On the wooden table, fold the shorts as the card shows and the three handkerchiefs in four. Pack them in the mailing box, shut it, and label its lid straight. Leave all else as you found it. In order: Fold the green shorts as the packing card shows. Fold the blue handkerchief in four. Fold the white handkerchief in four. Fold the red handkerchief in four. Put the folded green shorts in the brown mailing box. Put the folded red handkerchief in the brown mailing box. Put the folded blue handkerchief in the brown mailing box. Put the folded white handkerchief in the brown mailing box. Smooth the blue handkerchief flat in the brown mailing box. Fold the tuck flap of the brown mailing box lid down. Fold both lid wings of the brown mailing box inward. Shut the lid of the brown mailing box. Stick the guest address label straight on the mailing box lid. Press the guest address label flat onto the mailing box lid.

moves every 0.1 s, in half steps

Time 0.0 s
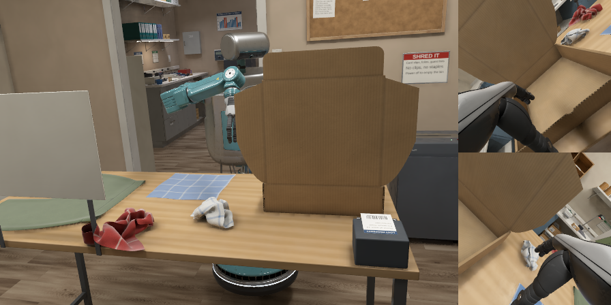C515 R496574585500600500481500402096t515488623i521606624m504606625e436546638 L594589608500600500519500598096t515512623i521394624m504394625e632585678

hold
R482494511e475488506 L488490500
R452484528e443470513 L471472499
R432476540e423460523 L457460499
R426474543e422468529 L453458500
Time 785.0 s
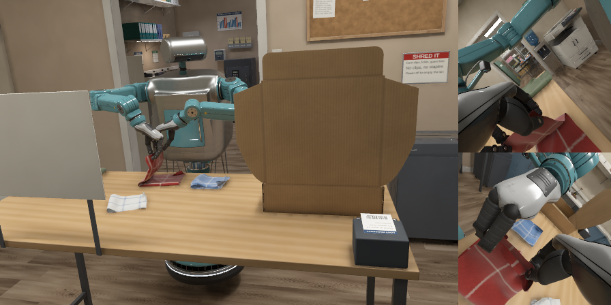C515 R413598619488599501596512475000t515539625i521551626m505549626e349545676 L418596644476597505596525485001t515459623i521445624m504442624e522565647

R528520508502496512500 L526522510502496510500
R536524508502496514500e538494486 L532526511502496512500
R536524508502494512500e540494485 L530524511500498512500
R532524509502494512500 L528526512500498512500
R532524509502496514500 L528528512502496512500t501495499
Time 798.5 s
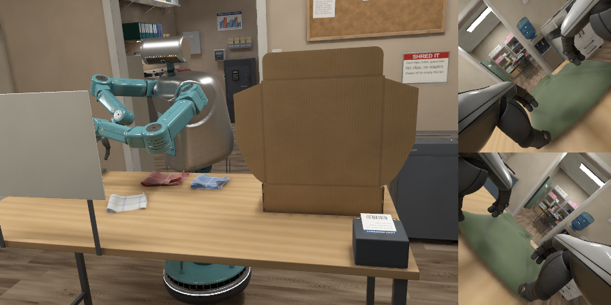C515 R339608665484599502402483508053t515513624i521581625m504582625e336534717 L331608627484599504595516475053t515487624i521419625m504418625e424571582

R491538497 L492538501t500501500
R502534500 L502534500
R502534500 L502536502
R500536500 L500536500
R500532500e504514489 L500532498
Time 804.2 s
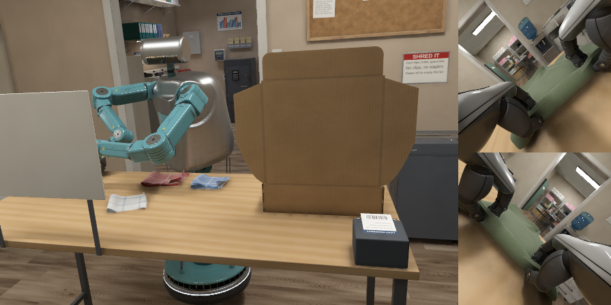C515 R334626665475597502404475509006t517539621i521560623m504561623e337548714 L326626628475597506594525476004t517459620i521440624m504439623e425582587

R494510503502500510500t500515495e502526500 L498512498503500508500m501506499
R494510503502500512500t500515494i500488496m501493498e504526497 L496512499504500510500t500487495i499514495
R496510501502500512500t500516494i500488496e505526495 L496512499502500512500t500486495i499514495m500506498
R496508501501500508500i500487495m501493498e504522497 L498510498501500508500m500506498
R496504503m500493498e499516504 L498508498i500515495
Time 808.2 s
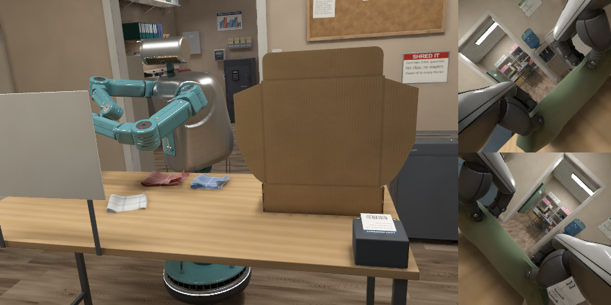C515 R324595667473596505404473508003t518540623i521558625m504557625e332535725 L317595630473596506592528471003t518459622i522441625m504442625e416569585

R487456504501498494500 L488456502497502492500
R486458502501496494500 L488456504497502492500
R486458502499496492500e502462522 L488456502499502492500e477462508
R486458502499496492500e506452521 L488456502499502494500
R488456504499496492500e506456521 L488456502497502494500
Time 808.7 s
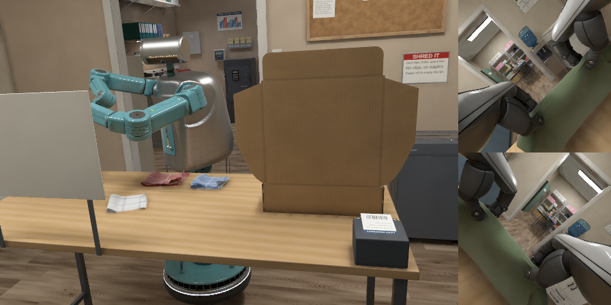C515 R321584668479598504402479505003t518539623i521558625m504557625e332526731 L314584630479598504593521469003t518460622i522441625m504442625e409560587

R488458504499496492500e504468522 L488458504497502492500e486482510
R487458504499498492500 L486458502499502492500e476470514
R486458502499498492500 L486456502499502492500
R486456502499496494500 L488456502497500492500
R490456504499494494500 L494456503497500494500
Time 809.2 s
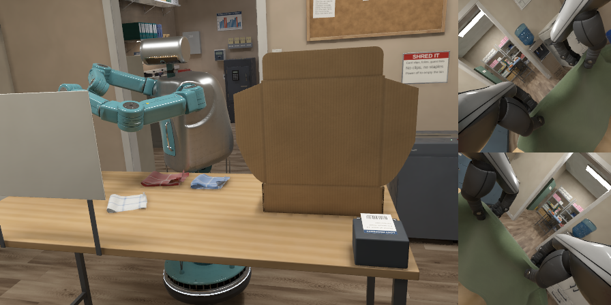C515 R318573668486599502401486502003t518539623i521558625m504556625e333520737 L311573631486599502594514468003t518460622i522442625m504442625e403552591

R494456503499494494500 L498458502499500496500
R496458501499494496500 L502458500499498496500
R496460501501492496500 L502458502499498494500
R496460503499492496500 L502458502499498496500
R496458503499494494500 L502458502499498496500m501508496
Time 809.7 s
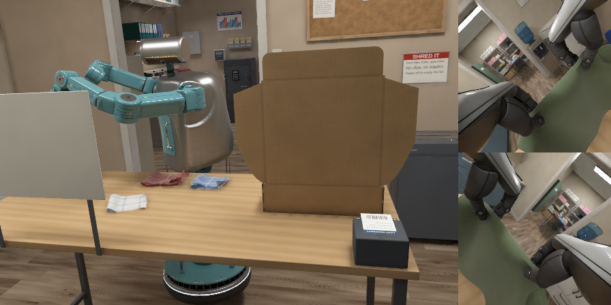C515 R317563669490599501401490496003t518539623i521558625m504556625e333516741 L312563631490599502594510469003t518460623i522442625m504442625e400545594

R498458502499494494500 L504458499497496496500
R498458500499492496500e508480511 L504458501497496494500
R498464502499490496500t500522490 L509462503499496496500
R501470504501486496500 L516470501501492496500
R504476501501484496500 L522476500499490496500
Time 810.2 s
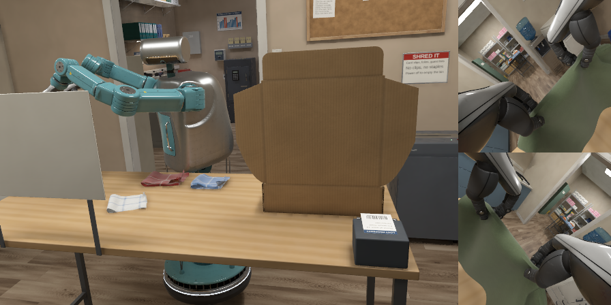C515 R317552669494600501401495486002t519539623i520558625m504556625e335512745 L314553631494600501596506474003t518460623i522442625m505443625e398538596

R506476501499482496500 L525476502499488496500
R507476503499482496500 L525476502499488496500
R505476503499484496500 L523476502499488496500
R504476501499484496500 L523474502501490496500
R504476501501484496500 L525476502501490496500
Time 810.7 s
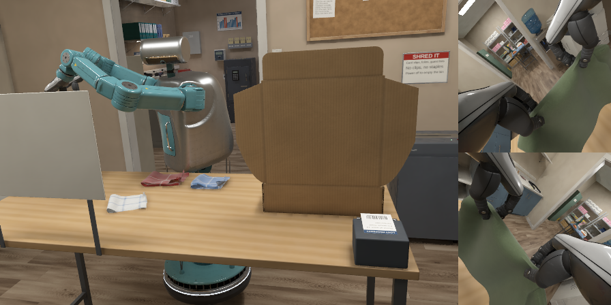C515 R318547670498600500404498472002t519539623i520558625m504556625e334512749 L320547632497600500599503483003t518460623i522442625m505443625e400534595

R504476501502482498500 L525476502499488496500
R506476501499482496500 L523476502499488496500e508476499
R506480501499484496500 L525480504499488496500e512476496
R506486501500484498500 L527484504500486498500
R508490499500482500500 L527490504500486500500
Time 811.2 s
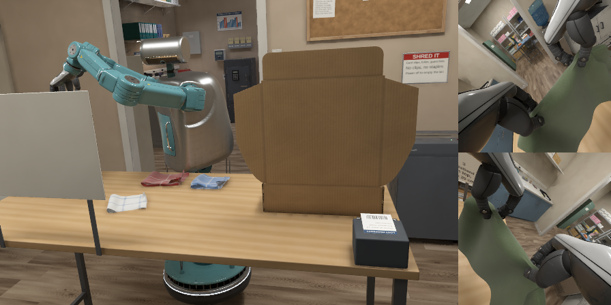C515 R320542670500600500409500458002t519539623i520558625m504555625e334511752 L327542633500600500600500495003t517460623i522442625m505443625e403529594

R508490499500482500500 L527490506500486500500
R508490499500482500500 L528490508500484500500
R508490499500482500500 L529488505500484498500
R508490499500484500500 L529490505500484498500
R508490501500484500500 L527490506500486500500
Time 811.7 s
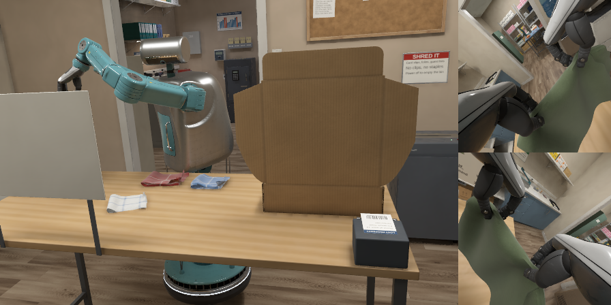C515 R322539669500600500418500442002t519539623i520558625m504555624e334512754 L335539634500600500599500511003t517460623i522442625m505442625e405526592

R506490501500482500500 L527490506500486500500
R506490499500482500500 L527488506500484500500
R506492499500488500500 L521492505
L509496503500496498500
L502500500
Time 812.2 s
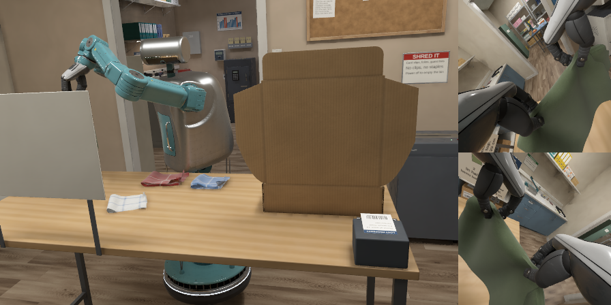C515 R323537669500600500425500434002t520539623i520558625m504555624e334513755 L340537635500600500598500519003t517460623i522442625m505442625e407524592

hold
hold
hold
hold
hold
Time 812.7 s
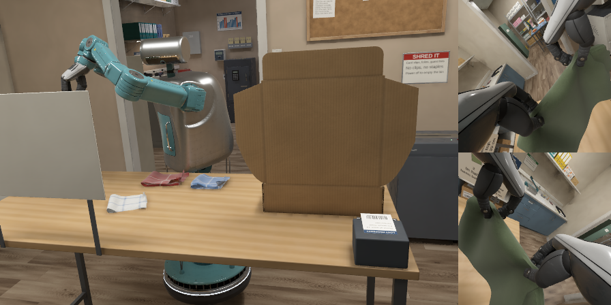C515 R323537669500600500425500434002t520539623i520558625m504555624e334513755 L340537635500600500598500519003t517460623i522442625m505442625e407524592

hold
hold
hold
hold
hold
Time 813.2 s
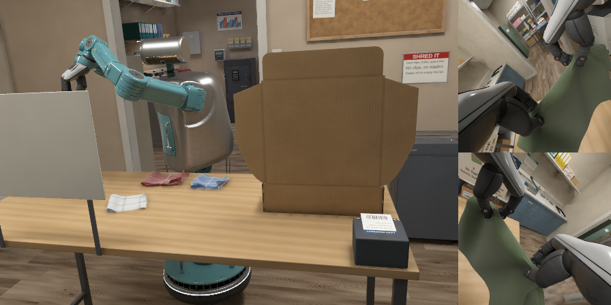C515 R323537669500600500425500434002t520539623i520558625m504555624e334513755 L340537635500600500598500519003t517460623i522442625m505442625e407524592

hold
hold
hold
hold
hold
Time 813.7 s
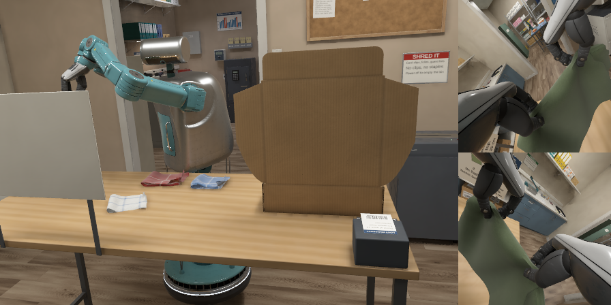C515 R323537669500600500425500434002t520539623i520558625m504555624e334513755 L340537635500600500598500519003t517460623i522442625m505442625e407524592

hold
hold
hold
hold
hold
B499502502
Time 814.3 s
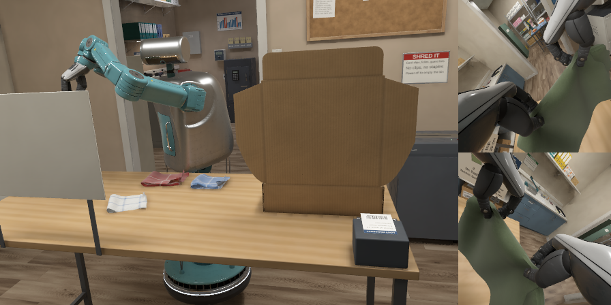C515 R323537669500600500425500434002t520539623i520558625m504555624e334513755 L340537635500600500598500519003t517460623i522442625m505442625e407524592

B495506506
B491512512
B487518518
B483523523
B480528527
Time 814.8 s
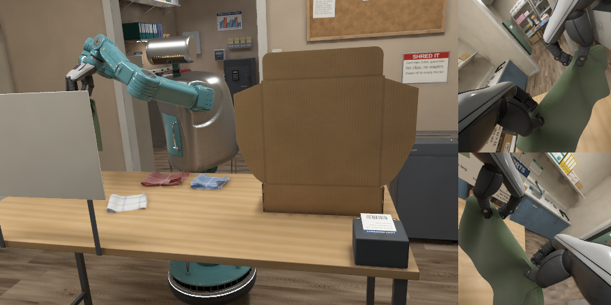C515 R334537659500600500428500430002t520539623i520558625m504555624e340513744 L352537625500600500597500524003t517460623i522442625m505442625e422524586

B476533532
B472537537
B469540541
B466544544
B464547547
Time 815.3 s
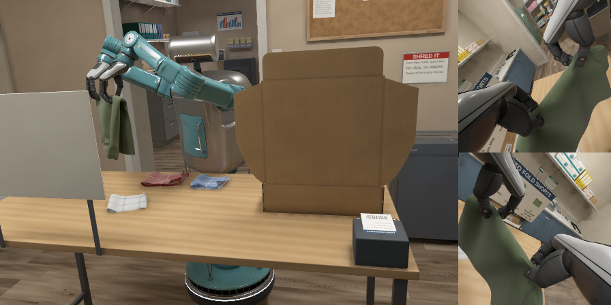C515 R367537631500600500439500421002t520539623i520558625m504555624e360513717 L390537601500600500592500538003t517460623i522442625m505442625e464524572

B462550550
B460552553
B458553554
B457554555
B457555556
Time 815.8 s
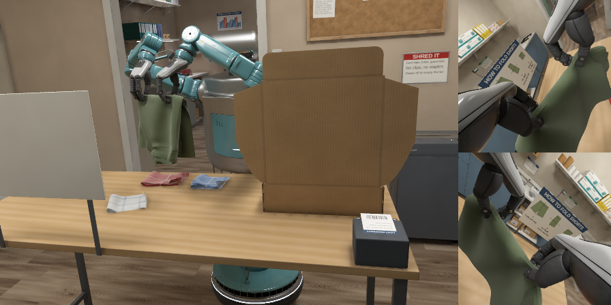C515 R419537602500600500457500410002t520540623i520558625m504555624e394513685 L448537578500600500582500557003t516460623i522442625m505442625e526524565

B457555556
B458555555
B459554554
B460552553
B461549551
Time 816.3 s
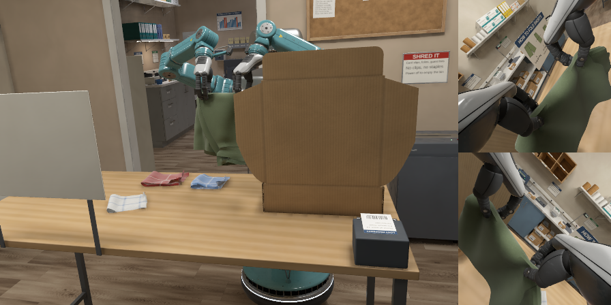C515 R472537585500600500475500403002t520540623i520558625m504555624e436513659 L505537567500600500570500571003t516460623i522442625m505442625e591524570

B463547548
B466545544
B469541541
B472537537
B476533533
